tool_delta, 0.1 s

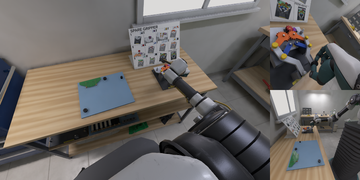R 298 617 562, 5 100 1, 66 -4 75, 5, tips 18 32 106, 18 60 108, 7 45 63, -10 43 56, -22 42 51. Base. Head -31 53. Camera 1494, 0 80 59, 100 0 0

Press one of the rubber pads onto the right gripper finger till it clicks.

R500500503500500500495t500507496i502492496m500499500r500500500l501500500 B500500500 E500500
